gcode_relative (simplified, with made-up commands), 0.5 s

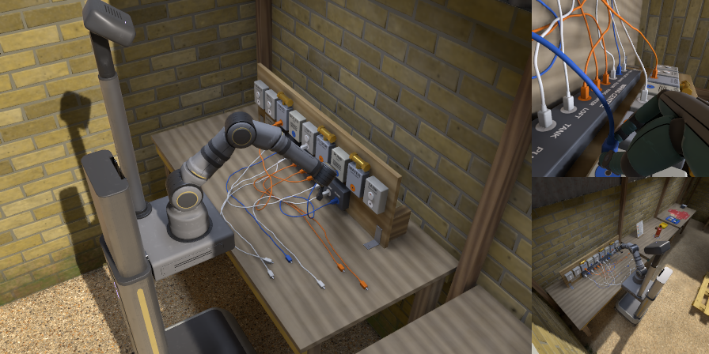R 579 -40 179, 73 12 -67, -16 99 0, 4, tips 12 26 105, 13 48 106, 5 38 53. Base. Camera -302 -1164 1318, 38 68 -63, 87 -50 -1

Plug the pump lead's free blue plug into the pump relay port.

G91 G1 X6.1 Y-1.4 Z0.8 A-0.2 B-0.4 C0.1 S0.0
